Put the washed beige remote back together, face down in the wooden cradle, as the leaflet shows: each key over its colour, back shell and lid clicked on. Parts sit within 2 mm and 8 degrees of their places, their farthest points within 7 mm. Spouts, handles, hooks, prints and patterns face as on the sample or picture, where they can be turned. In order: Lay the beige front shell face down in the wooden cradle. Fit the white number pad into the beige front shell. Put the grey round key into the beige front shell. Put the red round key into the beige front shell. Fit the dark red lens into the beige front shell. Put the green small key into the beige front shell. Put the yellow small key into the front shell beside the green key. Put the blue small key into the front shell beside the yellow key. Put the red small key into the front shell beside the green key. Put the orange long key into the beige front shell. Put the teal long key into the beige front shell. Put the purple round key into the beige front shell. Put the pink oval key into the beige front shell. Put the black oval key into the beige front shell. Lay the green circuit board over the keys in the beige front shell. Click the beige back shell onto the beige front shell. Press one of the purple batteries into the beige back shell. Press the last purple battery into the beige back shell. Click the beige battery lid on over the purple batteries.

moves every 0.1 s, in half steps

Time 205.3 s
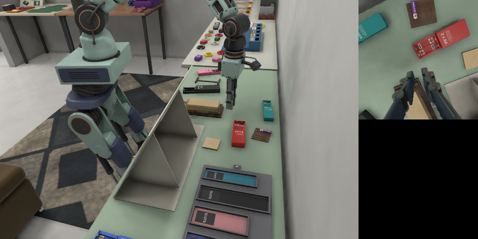C535 R546629458499600501457500410018e494502500

R597502431500508497500
R596506433500508497500
R578516444500508497500
R561524458500506497500
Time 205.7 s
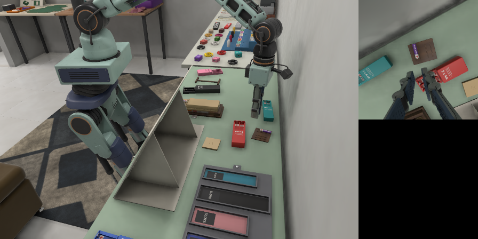C535 R565631444498600501452500412018e502520489

R539528473
R520528486
R508520497
R503516500e503510508
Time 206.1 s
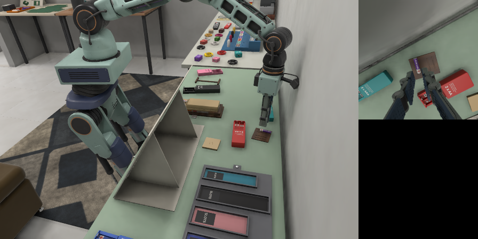C535 R570636440499600501451501413018e505529484

hold
hold
hold
hold
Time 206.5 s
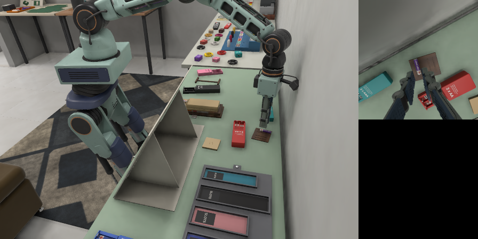C535 R570637440500600501451501413018e505530485

R500512500
R500522500
R500528500
R500526500
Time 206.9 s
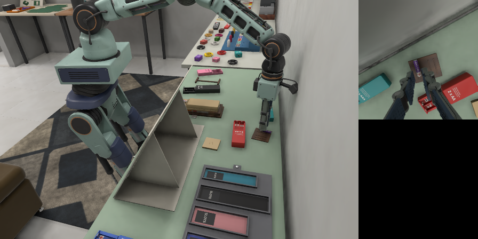C535 R570641441499600501451501413018e506532485

R500520500
R500514500
R500508500
hold
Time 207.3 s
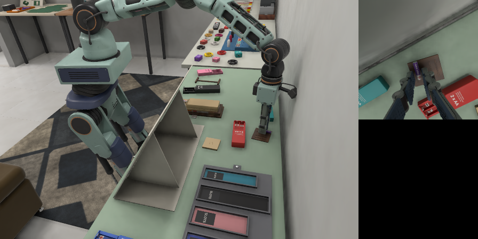C535 R570644441500600501451501413018e506534484

hold
hold
R500498500500500500489
hold
R500500500
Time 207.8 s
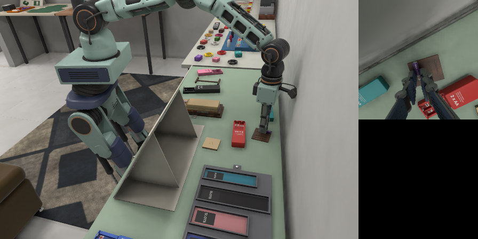C535 R570644441500600501451501413009e506534484

hold
hold
R500500500500500500497
hold
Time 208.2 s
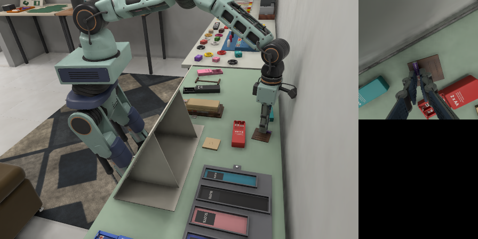C535 R570644440500600501451501413008e506534484

hold
R500484500
R500466500
R499448502
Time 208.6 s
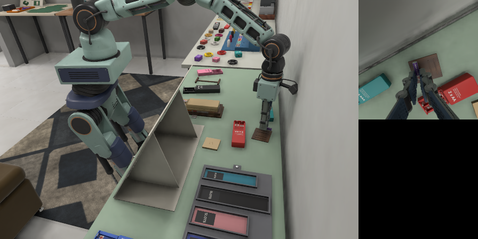C535 R570639441500600501451501413008e506532485

R496440505
R483446514
R465462528501498498500
R444480549504494498500
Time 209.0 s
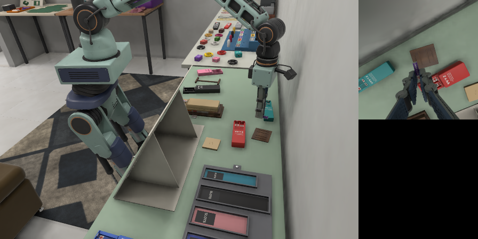C535 R565629445501600502452502413008e502520489

R422494568506492500500
R409500577507492498500e460420545
R403500583507490498500
R403500583507490498500
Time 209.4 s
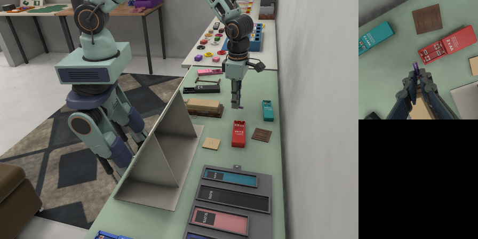C535 R545629462504600507458508409008e494502498

R402500584507490498500
R399500582507490501500
R395500581507490501500
R391502567508492499500
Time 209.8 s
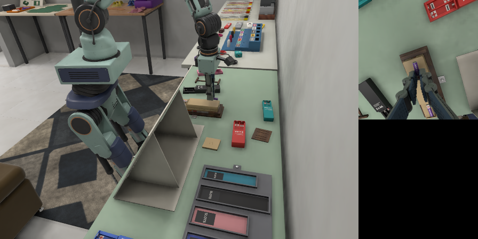C535 R523629480505599511465513407008e482488501

R387502553508492499500
R386502536508492499500e453464475
R390502523507492501500
R413506511507494501500
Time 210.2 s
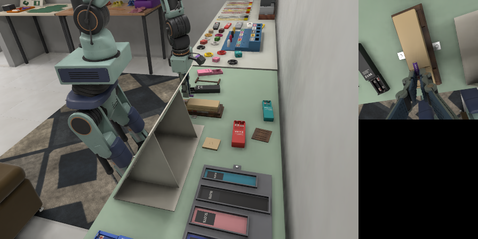C535 R499629487506598517471518406008e471479495

R441510504504496501500
R470514501
R489514501502498501500
R497512500
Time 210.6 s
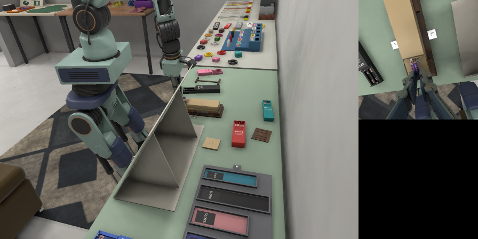C535 R493632488505598518473519406008e469478490

R500510500
hold
hold
hold
R501506498
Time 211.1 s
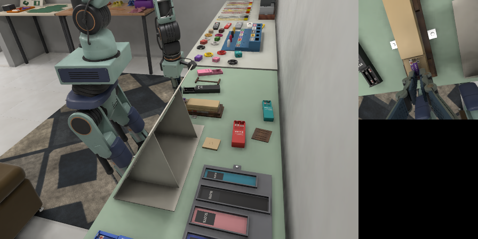C535 R493633488505598519473519406008e470479489

R501512498
R501512498
R500510500
R500508500
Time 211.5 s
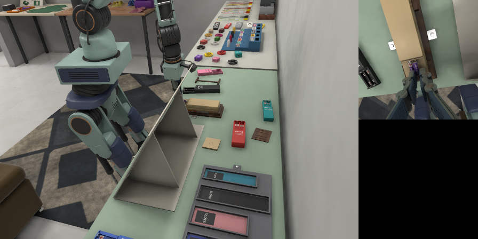C535 R493635487505598519473519406008e472481486

R500508500
R500506500
R500504500
hold
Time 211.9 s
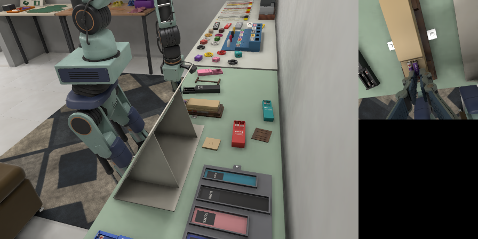C535 R493636488505598519473519406008e473482485

hold
R500500500
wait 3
R500500500500500500505
hold
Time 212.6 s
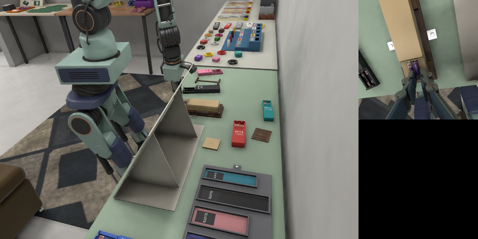C535 R493636488505598519473519406013e473482485

hold
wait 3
R500492500
R500486500
R503488497493500502500
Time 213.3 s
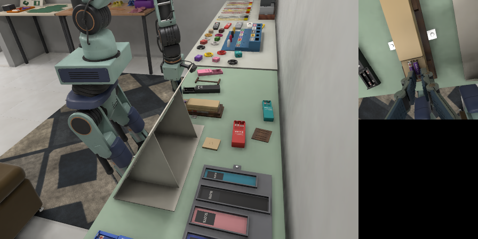C535 R493635487505598519473519406013e472481487

R504492493486500504500
R505496491479500506500
R506500490475500507500
R507504492481500507500
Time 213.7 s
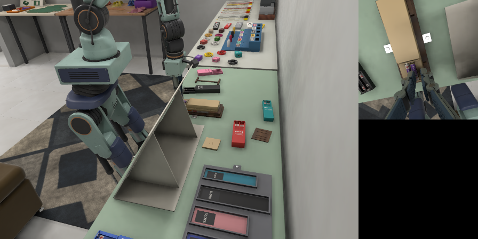C535 R494634485501600505472505404013e473480501

R504508495490500502500
R501512496
R500516500
R500516500499500502500
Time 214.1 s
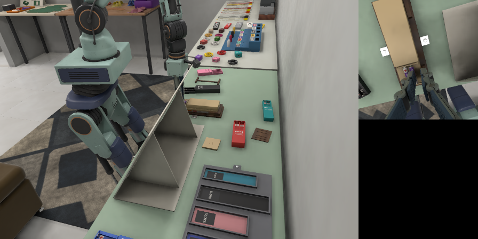C535 R495636485500600501472501404013e475482503

R500514500
hold
hold
R498504499
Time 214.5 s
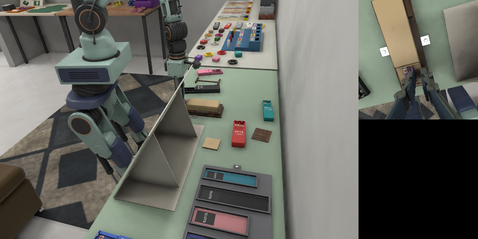C535 R495636485500600501472500404013e476482504

R498500499
R500498500
hold
R500500500
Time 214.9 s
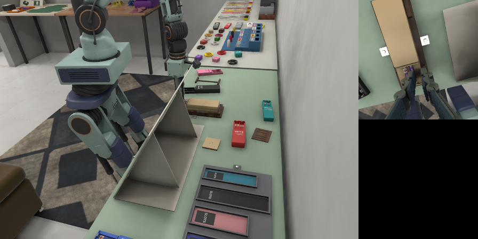C535 R495636485499600500472500404013e475482505

hold
R500500500500500500540
R500494500500500500540
R500486500500500500540
R500478500500500500540
